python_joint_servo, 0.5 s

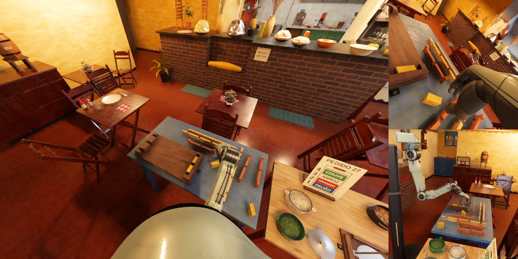R joints 33 8 114 11 -85 -24, 544 -237 140, 1 -9 -100, 99 -13 2, 26, tips 20 34 149, 31 78 150, 8 79 150, -14 49 80. Torso joints 745. Base. Head -7 46. Camera 110 -10 887, 69 -8 -72, -12 -99 0
arm.servo_j([0.571, 0.134, 1.988, 0.196, -1.479, -0.421])
arm.gripper.move(0.026)
arm.move_thumb(0.020, 0.034, 0.149)
arm.move_index(0.031, 0.078, 0.150)
arm.move_middle(0.008, 0.079, 0.150)
arm.move_ring(-0.014, 0.049, 0.080)
torso.move(0.745)
base.move(0.000, 0.000, 0.000)
head.move(-0.122, 0.803)

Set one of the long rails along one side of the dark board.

arm.servo_j([0.696, 0.138, 1.915, 0.388, -1.471, -0.900])
arm.move_middle(0.008, 0.079, 0.149)
arm.move_ring(-0.014, 0.048, 0.080)
